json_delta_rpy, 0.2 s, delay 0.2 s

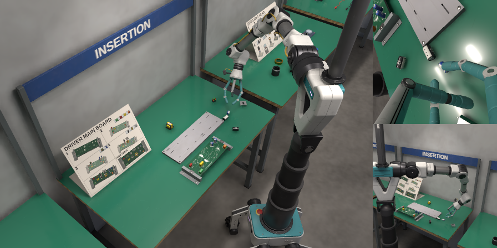R 245 -553 75, 25 59 -77, -26 -72 -64, 49, tips 0 53 154, 17 10 199, -17 10 199. Base. Camera 579 1031 1513, -3 -70 -71, -100 4 0

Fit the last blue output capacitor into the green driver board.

{"arm": {"position": {"x": 0.8, "y": 2.3, "z": -5.5}}}
